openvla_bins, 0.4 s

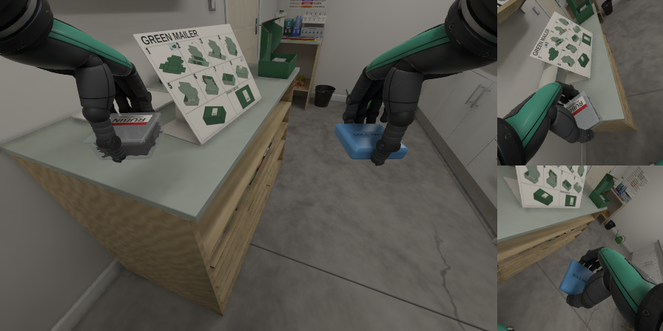R 162 -41 262, 0 76 64, 1 -64 76, 66, tips 15 6 125, 21 86 125, 4 87 125, -13 87 121, -28 83 109. L -162 -45 263, -1 76 65, 1 65 -76, 67, tips 15 -5 125, 21 -86 125, 4 -86 126, -12 -85 122, -28 -85 109. Base. Head 0 24. Camera 1175, 0 -76 -65

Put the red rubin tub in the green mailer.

128 128 128 128 128 128 135 128 128 128 128 128 128 128 128 128 128 128 128 128 128 128 128 128 128 128 128 128 137 128 128 128 128 128 128 128 128 128 128 128 128 128 128 128 137 85 153 128 128
